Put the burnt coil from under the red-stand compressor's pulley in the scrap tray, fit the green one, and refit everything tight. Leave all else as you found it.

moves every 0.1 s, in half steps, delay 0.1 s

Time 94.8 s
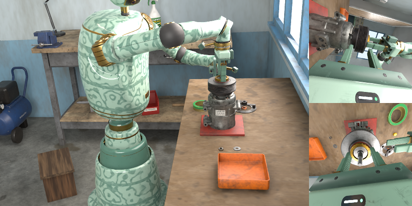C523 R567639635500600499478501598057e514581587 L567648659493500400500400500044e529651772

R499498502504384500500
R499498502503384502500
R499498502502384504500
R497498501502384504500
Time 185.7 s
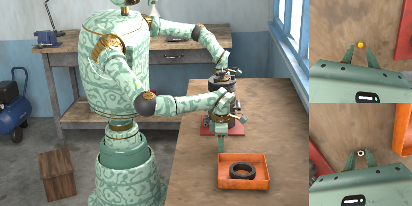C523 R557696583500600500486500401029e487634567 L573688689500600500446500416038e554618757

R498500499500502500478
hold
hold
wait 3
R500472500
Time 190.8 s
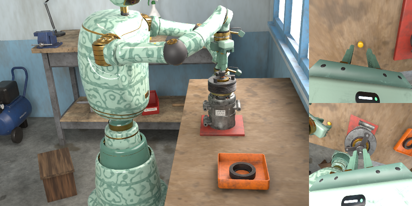C523 R566629635501600501519501402016e515591586 L573688689500600500446500416038e554618757

R498506499499618502500
R498506499497618501500
R498506499497618501500
R498506499497618501500
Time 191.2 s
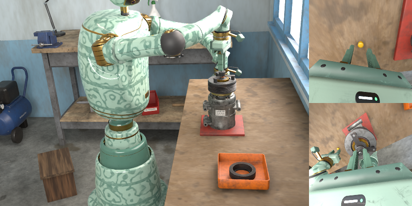C523 R566629635501600500437501422016e513582586 L573688689500600500446500416038e554618757

R498506499499618502500
R497506498499618502500
R497506498497618501500
R497506498497618501500
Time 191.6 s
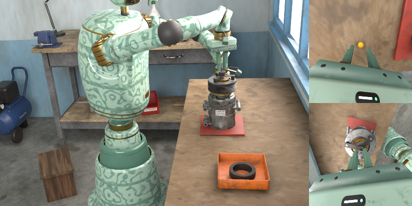C523 R567629635501600500400501498016e512574587 L573688689500600500446500416038e554618757

R497506498497618501500
R495506497497618501500
R495506497497618501500
R495506497499618502500
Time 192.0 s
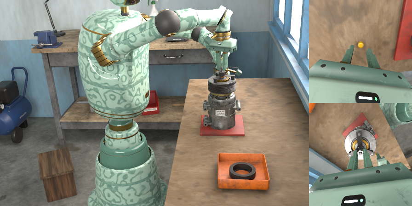C523 R567629635501600500434501575016e510565591 L573688689500600500446500416038e554618757

R495506497499618502500e498486511
R495506497496618502500e502504501
R495506497497618501500e501504498
R494506499497618501500e500500500
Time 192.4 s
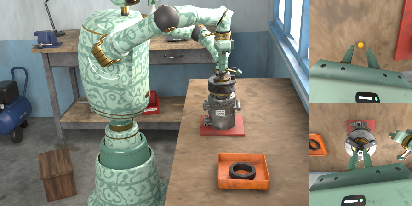C523 R567629635500600500516500599016e509564592 L573688689500600500446500416038e554618757

R494506499497618501500e501498503
R494506499499618502500e501504498
R494506499499618502500e500500500
R494506499497610501500
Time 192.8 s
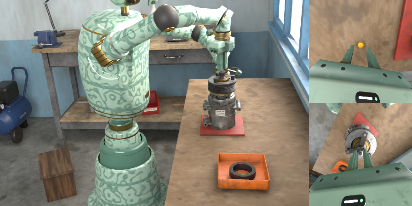C523 R567629635500600501586499551016e509563592 L573688689500600500446500416038e554618757

R494506499497570501500
hold
hold
hold
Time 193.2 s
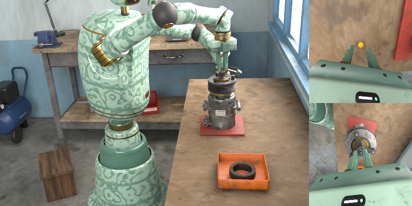C523 R567629635501600500597499524016e508561593 L573688689500600500446500416038e554618757

R494506499501494503516
R494506499501480503500
R497504501499444502500
R499498502500406500500
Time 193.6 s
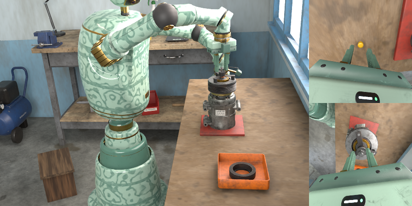C523 R566630635500600500590500544032e509563592 L573688689500600500446500416038e554618757

R500498500502390501500
R499498497502388501500
R500498500502388501500
R499498502502386501500
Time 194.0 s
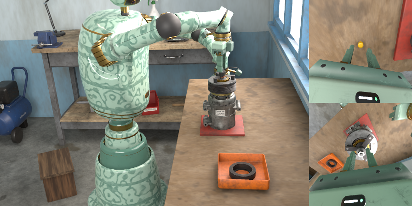C523 R566630634499600500527500596032e511572588 L573688689500600500446500416038e554618757

R500500500502386501500
R500500500502388501500
R500498500501388498500
R499498502501388498500
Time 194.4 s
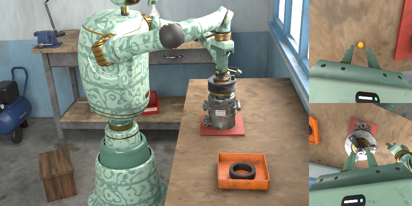C523 R566630634500600500444500583032e513580586 L573688689500600500446500416038e554618757

R499498502500386500500
R500500500500386500500
R500500500502388501500
R498498499502388501500
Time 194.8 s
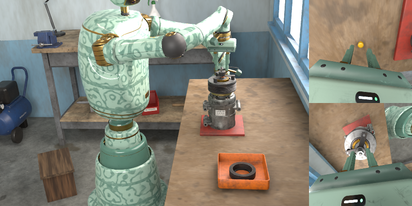C523 R566630634500600500401500512032e515589586 L573688689500600500446500416038e554618757

R499498502500386500500e509544508
R499500502500388500500
R499500502500388500500e504530505
R499498502500388500500e502512504
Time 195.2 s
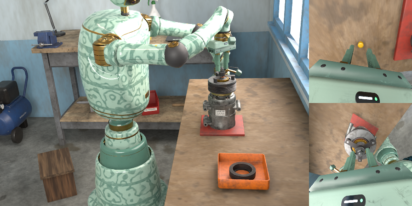C523 R566629635500600500426500432032e516597587 L573688689500600500446500416038e554618757

R497498501500386500500e500506500
R498498499500386500500e500504500
R500500500500388500500e500500500
R500500500502388501500e500496500
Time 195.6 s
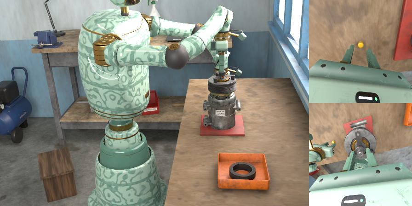C523 R566629635500600500503500400032e516598587 L573688689500600500446500416038e554618757

R498498499502386501500e500500500
R498498499500394500476e500500500
R499498502500434500500
hold
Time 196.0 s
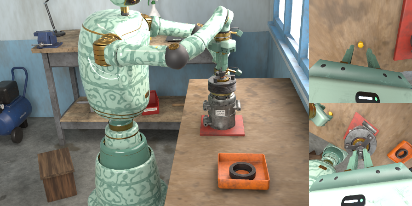C523 R566629635500600500568500426016e517598587 L573688689500600500446500416038e554618757

hold
hold
R500498500500500500500
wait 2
R500498500500548500500
R500498500500598500500
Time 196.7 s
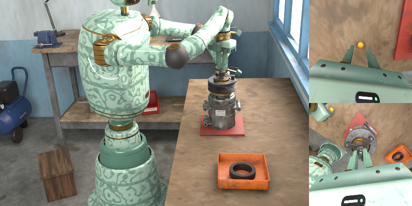C523 R566629635500600500565500424016e516596587 L573688689500600500446500416038e554618757

R498498499498614499500
R498498499498614499500
R498498499498616499500
R498498499498614499500
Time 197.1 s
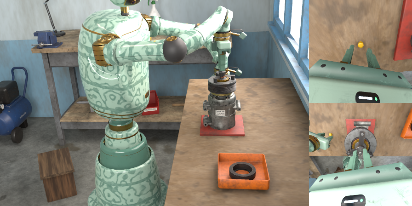C523 R566629635501600501485501401016e514587585 L573688689500600500446500416038e554618757

R498498499497614501500
R498498499497614501500
R498498499497614501500
R498498499497616501500
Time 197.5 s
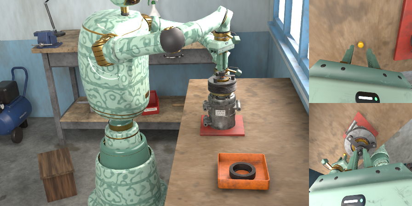C523 R566629635501600500415501447016e513578586 L573688689500600500446500416038e554618757

R498498499497616501500
R498500499497614501500
R498500499497614501500
R497500498497614501500
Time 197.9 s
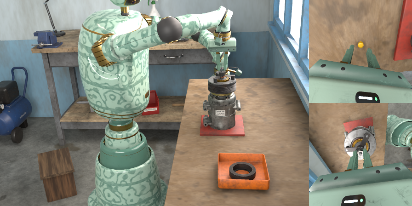C523 R567629635500600500405500532016e511570589 L573688689500600500446500416038e554618757

R497500498497614501500e490456522
R497500498497614501500e493464521
R497500498496614500500e497484512
R498500499497616501500e501500503
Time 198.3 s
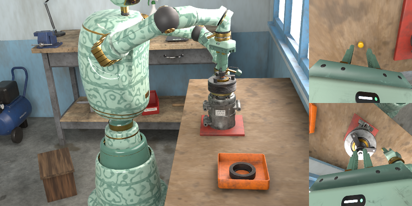C523 R567629635500600500463500593016e509563592 L573688689500600500446500416038e554618757

R497500501497614501500e503506499
R497500501497614501500e502502501
R497500501497614501500e501498503
R497500501497614501500e498494503
